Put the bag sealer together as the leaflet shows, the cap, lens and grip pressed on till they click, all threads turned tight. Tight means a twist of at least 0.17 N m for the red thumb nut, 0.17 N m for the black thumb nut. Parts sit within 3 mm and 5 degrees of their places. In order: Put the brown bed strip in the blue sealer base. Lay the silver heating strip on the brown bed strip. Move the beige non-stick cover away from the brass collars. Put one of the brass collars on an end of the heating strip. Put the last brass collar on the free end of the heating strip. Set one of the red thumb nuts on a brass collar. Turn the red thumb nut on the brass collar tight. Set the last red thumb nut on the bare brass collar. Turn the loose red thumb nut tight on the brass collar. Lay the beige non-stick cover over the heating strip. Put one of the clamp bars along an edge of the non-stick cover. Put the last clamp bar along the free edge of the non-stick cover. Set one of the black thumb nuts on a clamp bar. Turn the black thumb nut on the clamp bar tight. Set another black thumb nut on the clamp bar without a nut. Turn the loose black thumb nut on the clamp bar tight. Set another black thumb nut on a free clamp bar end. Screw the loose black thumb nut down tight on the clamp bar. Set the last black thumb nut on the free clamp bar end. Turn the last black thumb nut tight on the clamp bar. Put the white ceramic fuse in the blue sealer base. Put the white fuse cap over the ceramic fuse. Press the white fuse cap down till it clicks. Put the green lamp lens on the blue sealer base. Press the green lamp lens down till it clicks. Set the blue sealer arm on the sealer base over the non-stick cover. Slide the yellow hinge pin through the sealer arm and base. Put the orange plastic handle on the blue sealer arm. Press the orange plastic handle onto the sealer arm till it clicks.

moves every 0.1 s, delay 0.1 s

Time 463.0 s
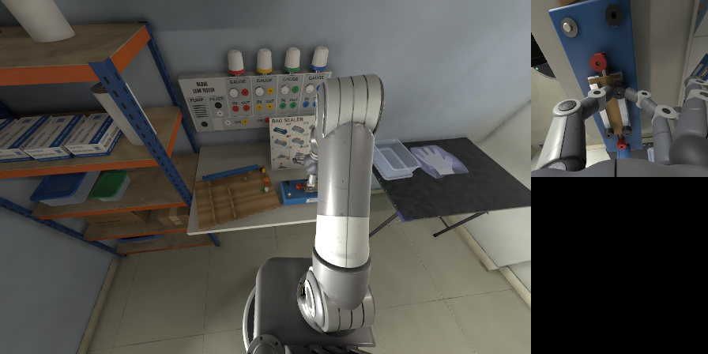C552 R556683390500600500516500599016t500478675i530609669m500518676r470608669e535544324

R500499500500517500500t500529486i500492505m500459476r500492505
R500499500500517500500i500493504m500459477r500493504
R500499500500513500500
hold
R500499500500502500500t500528487m500460478r500498501
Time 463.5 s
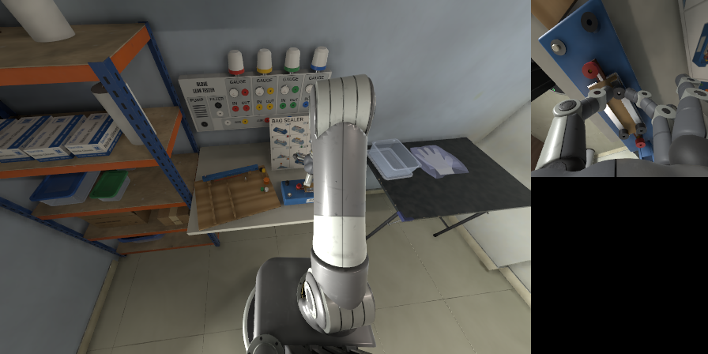C552 R556683390500600500542500591016t500478675i530599675m500518677r470599675e533544324

hold
hold
R500499500500511500500
R500499500500521500500
R500499500500523500500
R500499500500522500500
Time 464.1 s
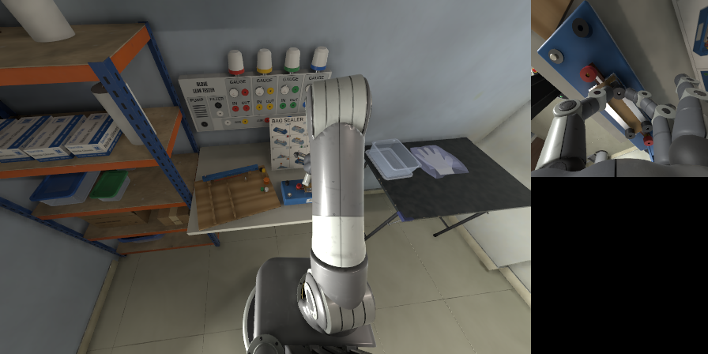C552 R556683390500600500559500581016t500478675i530599675m500518677r470597676e531544325

R500499500500514500500
hold
Rt500525488i500499500m500462479r500499500
hold
Rt500519492m500470486
R502500500499502500500t500507498m500489497r500501500
Rt500499500i500501500m500501500
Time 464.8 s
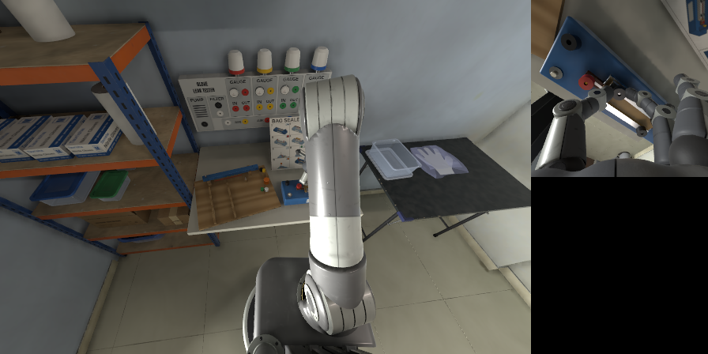C552 R556683390500600501570499571017t500478675i530598675m500519677r470596676e529545325

Rt500498500m500502500
R501500499t500498500m500503500
Rt500497500m500504500
hold
hold
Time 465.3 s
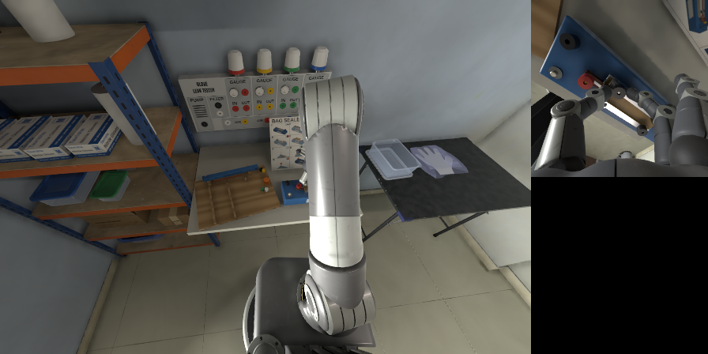C552 R556683390500600500571500570026t500474676i530599675m500523678r470597676e529545325

Ri500512493m500503500r500512493
Rt500499500i500516490r500519488
Rt500499500i500515490r500520487
Rt500498500i500513490r500514490
Ri500511491m500501500r500509492
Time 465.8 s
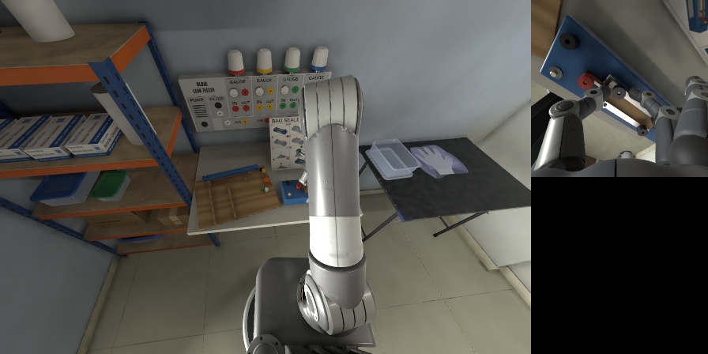C552 R556683390500600500571500570031t500472676i530616664m500526678r470619662e529545325

Ri500509493r500505495
Rr500505496
Rr500505496
hold
Rr500504497
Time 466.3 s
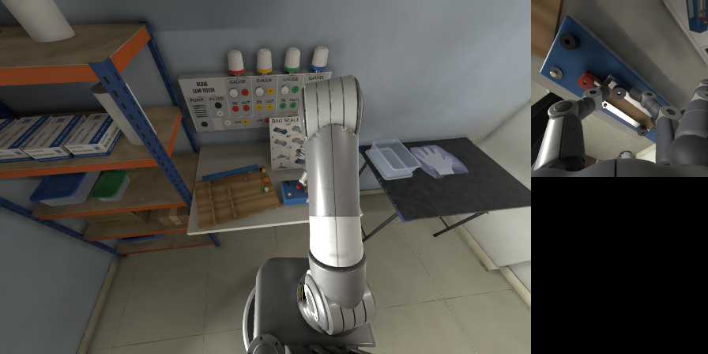C552 R556683390500600500571500570033t500471676i530625657m500527678r470623659e529545325

R500496500
R500491500
R500485500
R500479500
R500474500
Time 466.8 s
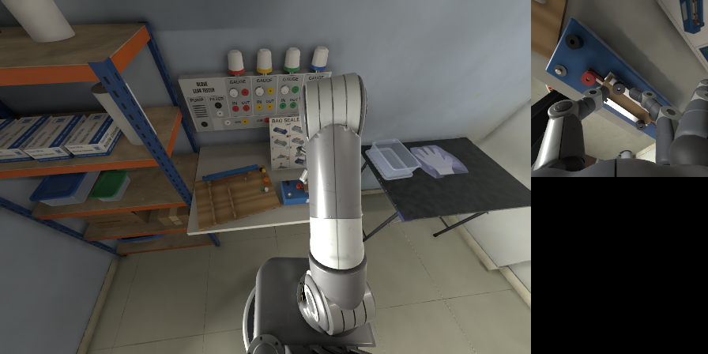C552 R556677390500600500571500570033t500471676i530625657m500527678r470624658e529542321

R499470501500498500500
R496470502500493500500
R493471504499488500500
R489473507499480500500
R485475509500472500500
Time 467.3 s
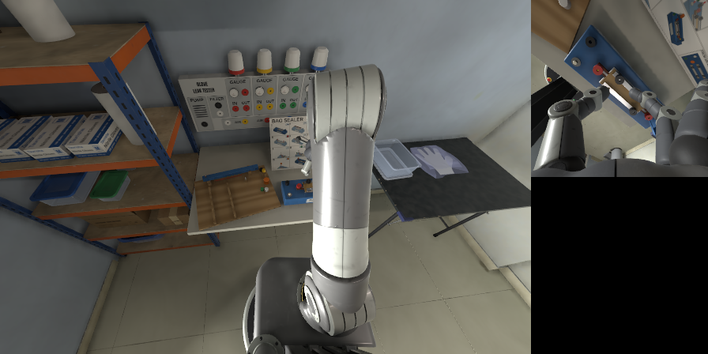C552 R553660392500600500556500583033t500471676i530625657m500527678r470624658e530536313

R482476510500466500500
R479477511499463500500
R477481514499463500500
R476486515500462500500
R474492515500462500500
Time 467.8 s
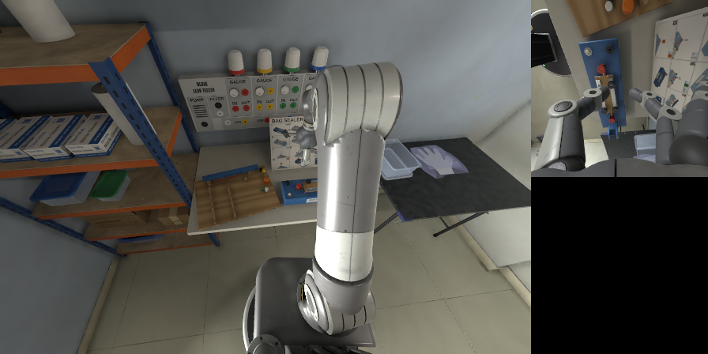C552 R541649399500600500489500599033t500471676i530625657m500527678r470624658e532535311

R472496515500462500500
R471499516500462500500
R471500517500462500500
R471500516500462500500e494510513
R471500516500463500500
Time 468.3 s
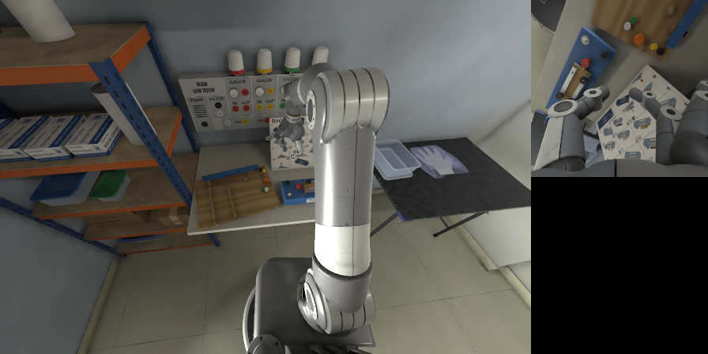C552 R525648408501600500424501565033t500471676i530625657m500527678r470624658e530539317

R471502516500463500500
R472505516500462501500
R475511514500462501500
R478516513501462500500
R480521512501462500500
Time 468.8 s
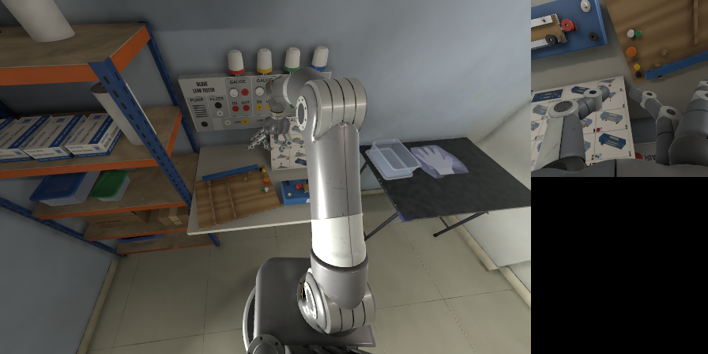C552 R510652416501600500400501497033t500471676i530625657m500527678r470624658e529546326

R481525510500462500500
R483527510500462500500
R483527511500462501500
R483527510500463501500
R483527509501464500500
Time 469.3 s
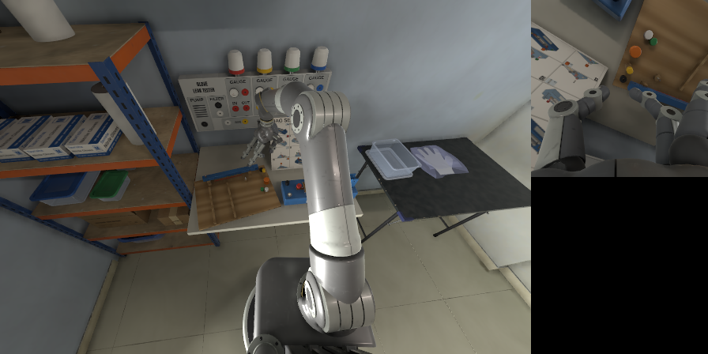C552 R500667421501600499429500430033t500471676i530625657m500527678r470624658e529558337

R485527508501468500500
R488528507500474501500
R493529505500482501500
R496529503501489500500
R497526500501495500500
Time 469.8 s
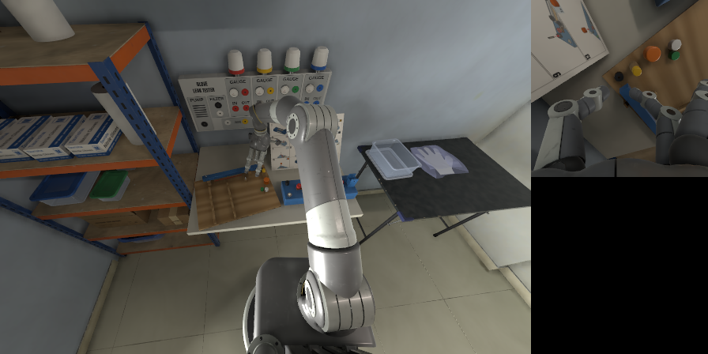C552 R494683425501600499466500406033t500471676i530625657m500527678r470624658e528569344

R499523499
R501517500
R501510500
R500504500
hold
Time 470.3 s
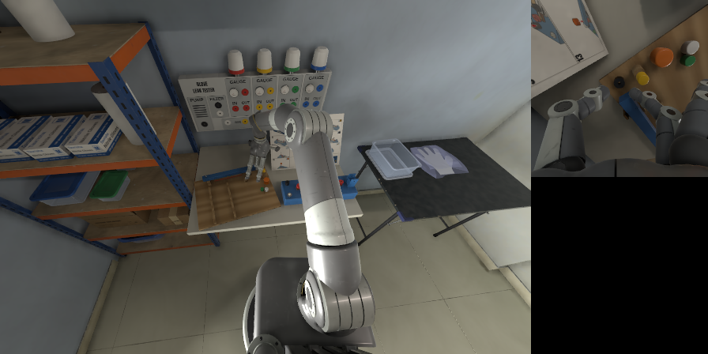C552 R494691425501600500467500406033t500471676i530625657m500527678r470624658e528573347

hold
hold
R500503499
R500507499
R500512500
R500516500
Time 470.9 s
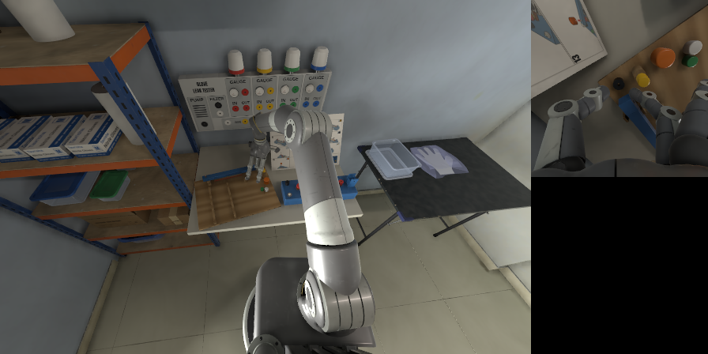C552 R494694425501600500467500406033t500471676i530625657m500527678r470624658e527574347

R501516500500499501500
R501514500
R500509500
R499505499
hold
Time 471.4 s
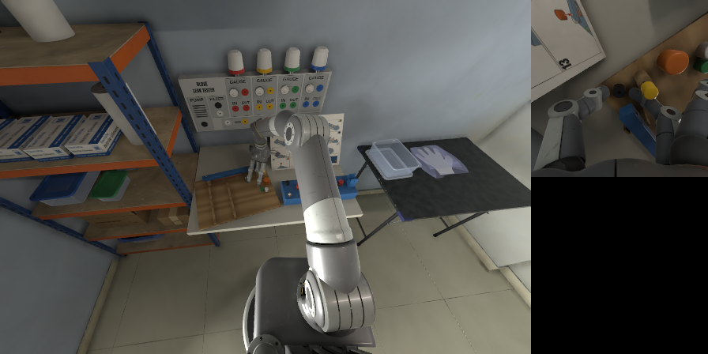C552 R494701425500600500467500405033t500471676i530625657m500527678r470624658e528578349

hold
Rt500503500m500496500
Rt500504500
Rt500504500m500496500
Rt500504500m500495500
Rt500504500
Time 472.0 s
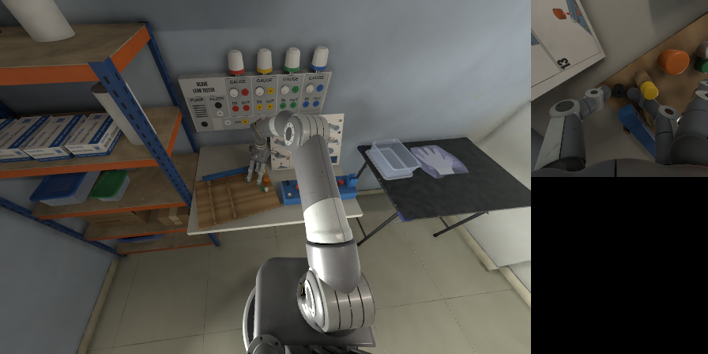C552 R494701425500600500468500405026t500474676i530625657m500523678r470624658e528578349

Rt500504500
Rt500502500m500497499r500500499
Rt500504499i500497502m500493498r500498502
Rt500507498i500493506m500488496r500494505
Ri500493506r500492506
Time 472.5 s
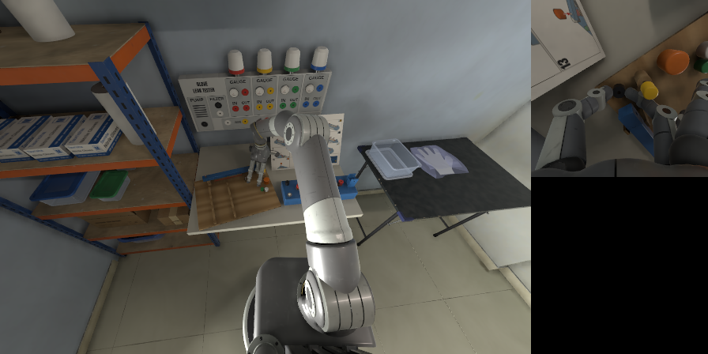C552 R494701425500600500468500405019t500477676i530621660m500519677r470620661e528578349

Rt500508497i500492506r500491507
Ri500492506r500492506
Ri500492506r500492505
Ri500492505r500495503
Ri500492505r500496502
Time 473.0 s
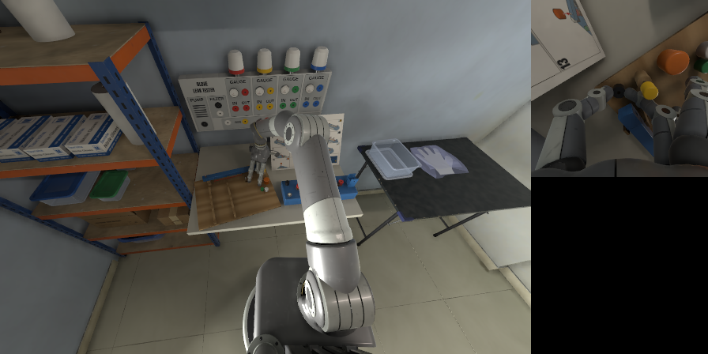C552 R494701425500600500468500405018t500477675i530610669m500518677r470607670e528578349

Rr500494503
Ri500494503r500494503
Rr500494503
R500497500i500495503r500494503e496497498
R500492500i500495502r500494503
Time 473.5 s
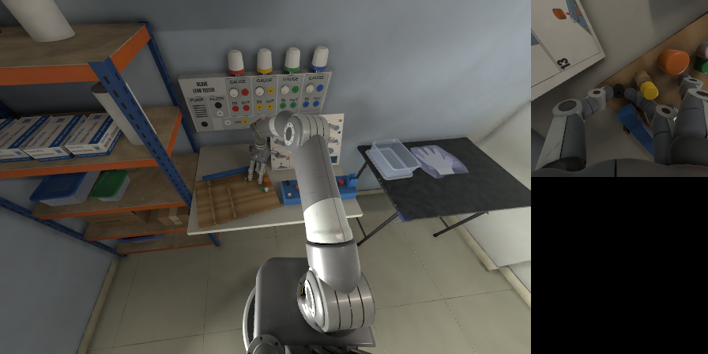C552 R494701424500600500468500405018t500477675i530601674m500518677r470599674e527577349

R500485500
R501479500
R503473499i500498501
R505469496
R510464492500501500500
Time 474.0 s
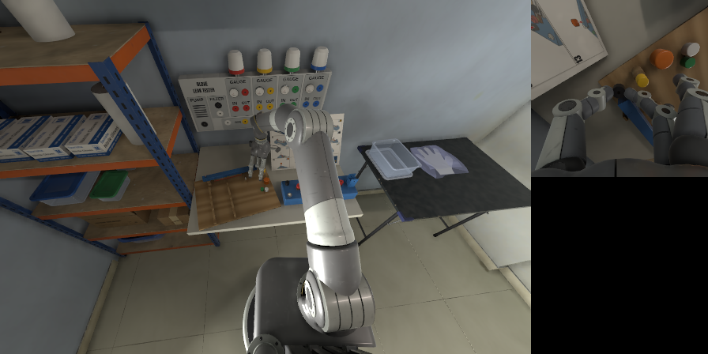C552 R495688424500600500468500405018t500477675i530596676m500518677r470595676e528570345

R515462489
R520460485500501500500
R524460482499502500500
R526460481
R528463480499501500500
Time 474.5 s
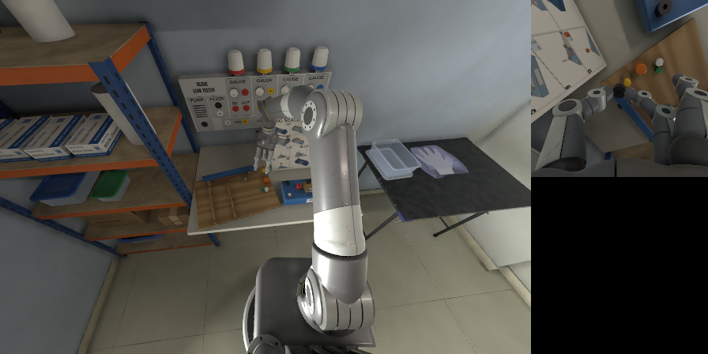C552 R506666415499600501465500406018t500477675i530595676m500518677r470595676e536551332

R531470478
R534477475499502499500
R537487473
R540494471499501500500
R542498470499501500500
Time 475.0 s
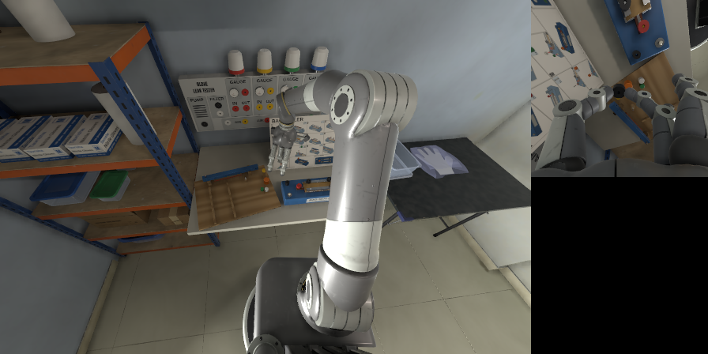C552 R526655401500600501463500407018t500477675i530595676m500518677r470595676e545538317

R543500469499502500500
R541504469
R540508471
R536514474500501500500
R532521477500502500500
